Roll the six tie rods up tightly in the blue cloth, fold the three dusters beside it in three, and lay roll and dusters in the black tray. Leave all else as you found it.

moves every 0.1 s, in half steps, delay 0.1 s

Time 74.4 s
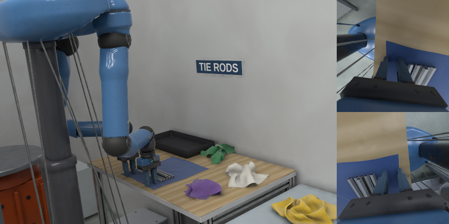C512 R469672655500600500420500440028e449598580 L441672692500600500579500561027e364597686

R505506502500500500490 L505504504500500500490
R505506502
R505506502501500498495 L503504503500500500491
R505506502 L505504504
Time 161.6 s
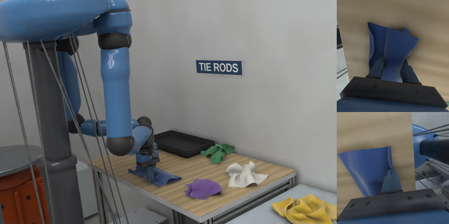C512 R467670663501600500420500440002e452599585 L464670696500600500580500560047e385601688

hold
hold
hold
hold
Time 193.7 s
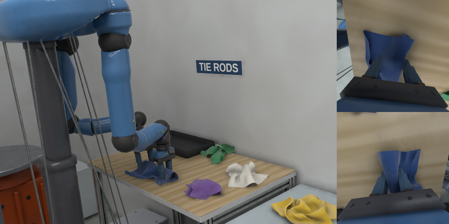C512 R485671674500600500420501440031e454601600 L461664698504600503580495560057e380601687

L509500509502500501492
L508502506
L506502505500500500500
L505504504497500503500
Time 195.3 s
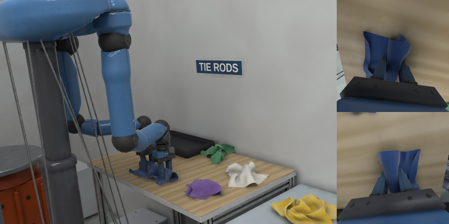C512 R485671674500600500420500440031e454601600 L464671701500600501580500561035e386601688

hold
hold
L500502500499500502494
hold
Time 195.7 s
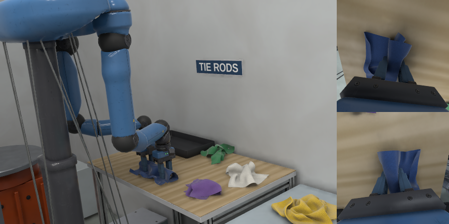C512 R485671674500600500420501440031e454601600 L464671701500600501580500561031e386601688

hold
hold
hold
hold
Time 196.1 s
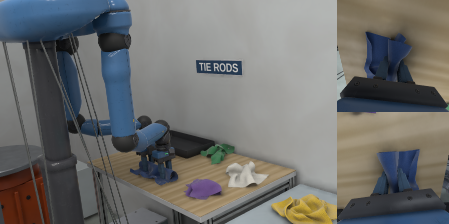C512 R485671673500600500420501440028e454601600 L464671701499600500580500560028e386601688

hold
hold
hold
hold
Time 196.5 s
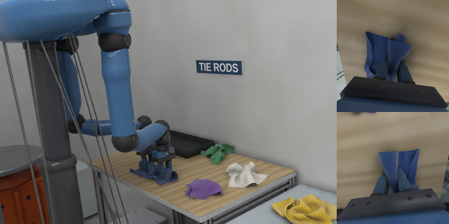C512 R485671673501600500420501440028e454601600 L464671701499600500580500560028e386601688

hold
hold
hold
hold
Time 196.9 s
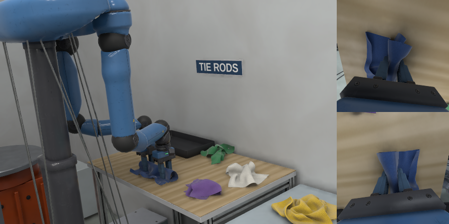C512 R485671673501600500420501440028e454601600 L464671701499600500580500560028e386601688

hold
hold
hold
hold
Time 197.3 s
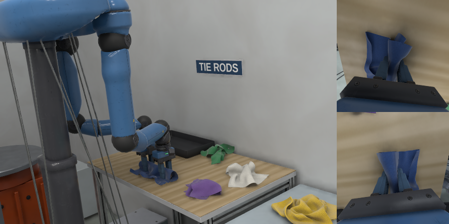C512 R485671673501600500420501440028e454601600 L464671701499600500580500560028e386601688

hold
hold
hold
hold
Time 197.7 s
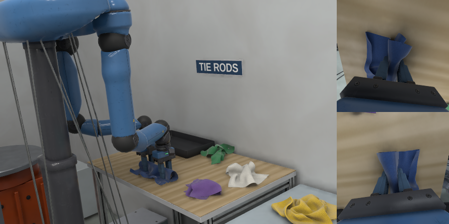C512 R485671673501600500420501440028e454601600 L464671701499600500580500560028e386601688

hold
hold
hold
hold
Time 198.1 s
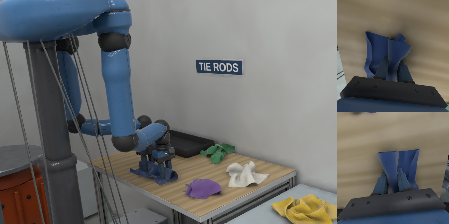C512 R485671673501600500420501440028e454601600 L464671701499600500580500560028e386601688

hold
hold
hold
hold
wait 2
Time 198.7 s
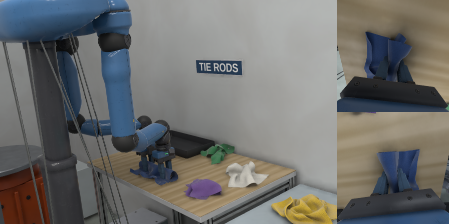C512 R485671673500600500420501440028e454601600 L464671701499600500580500560028e386601688

hold
hold
hold
hold
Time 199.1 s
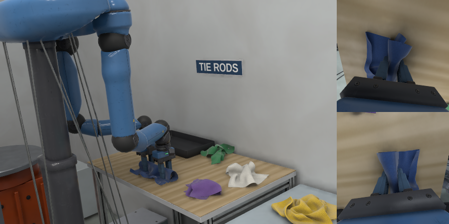C512 R485671673501600500420501440028e454601600 L464671701499600500580500560028e386601688

hold
hold
hold
hold
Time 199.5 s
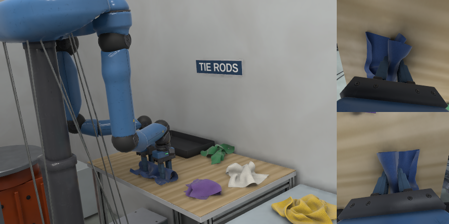C512 R485671673501600500420501440028e454601600 L464671701499600500580500560028e386601688

hold
hold
hold
hold
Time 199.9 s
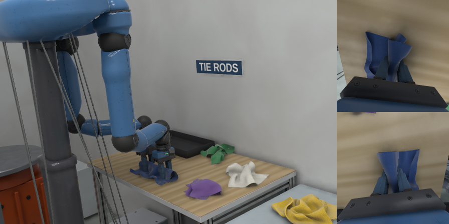C512 R485671673501600500420501440028e454601600 L464671701499600500580500560028e386601688

hold
R500500500501502498505 L502500501500500500493
R500498500502502496508
R501498498504500495500
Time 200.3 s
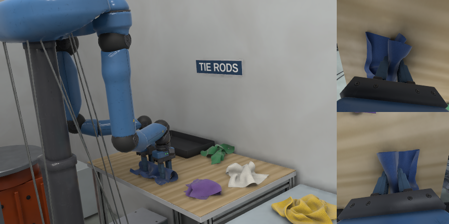C512 R485671673501600501420501440027e454601600 L464671701499600500580500560028e386601688

R502498495505500494500 L500502500500500500504
R502498495505500494500
R502502496505500494500
R502506496504500495500
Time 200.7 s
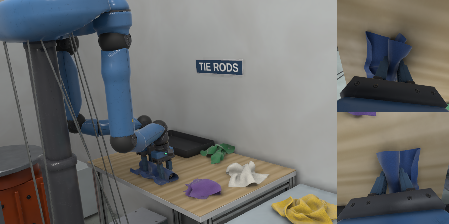C512 R485670673505600504420507440036e453601597 L464671701499600501580500560028e386601688

R501508498503500497500
R500506500 L500502500500500500504
R500504500501500498506
R498504499
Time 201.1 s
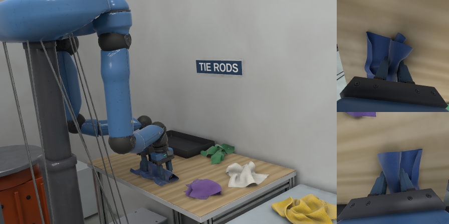C512 R486671672508599506420510441036e452601595 L464671701499600501580500560027e386601688

R495504498500500500511
R494504495
R494504495500500500517
R494504495
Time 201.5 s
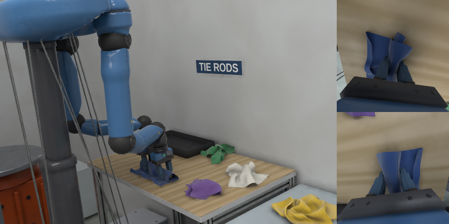C512 R485671672509599507420511441047e452601594 L464671701499600501580500560027e386601688

R494504495500500500506
R493504497
R493504497500500500506
R493504497
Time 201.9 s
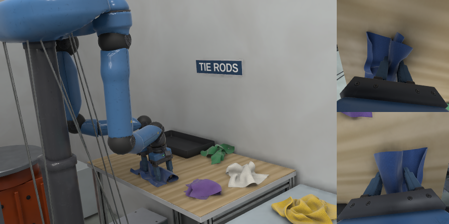C512 R484671671509599507420511441058e452600593 L464671701500600501580500560027e386601688

R493504497500500500506
R493504497
R494504495500500500506
R494504495
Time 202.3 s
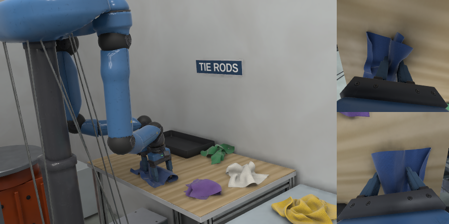C512 R482671671508599506420511440070e452600592 L464671701500600501580500560027e386601688

R493504497500500500506
R493504497
R493504497500500500505
R493504497
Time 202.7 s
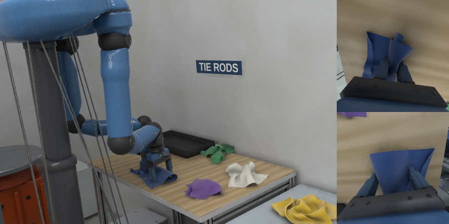C512 R481671670508599506420510440081e451600592 L464671701499600501580500560027e386601688

R493504497501500498506
R492504499
R493504497
hold
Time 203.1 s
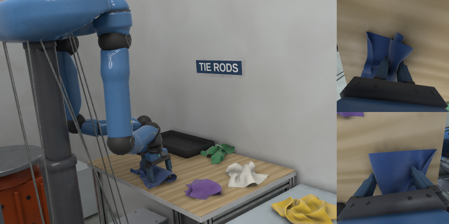C512 R479670670509599506420511440091e451600591 L464670701499600501580500560027e386601688

hold
hold
hold
hold
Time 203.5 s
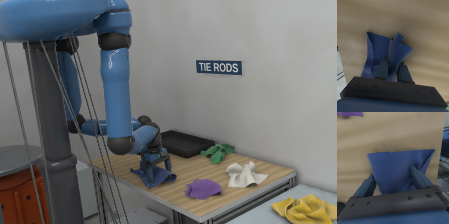C512 R479670670509599506420511440091e451600590 L464670701499600501580500560027e386601688

hold
R498504499
hold
hold
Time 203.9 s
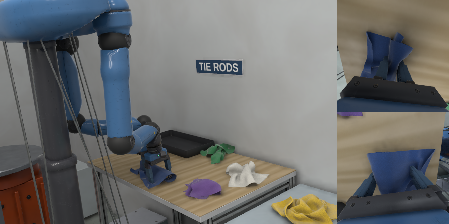C512 R479670670509599506420511440091e451600590 L464670701499600501580500560027e386601688

hold
hold
hold
hold
